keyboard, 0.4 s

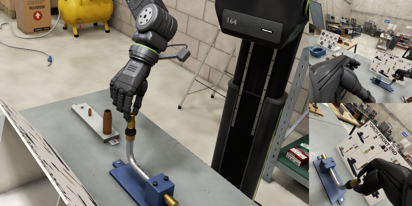R -16 395 637, 0 100 1, -52 1 -86, 10, tips 11 23 105, 15 53 105, 6 37 61, -8 34 54, -18 34 49. L 401 169 628, -75 63 18, 19 -6 98, 81, tips 13 10 103, 18 -89 104, 3 -89 105, -11 -90 102, -24 -88 86. Base. Camera 570, 4 49 87, 100 -9 0

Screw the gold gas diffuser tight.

R> x10 thumb -1 10 -1 index 3 -9 -1
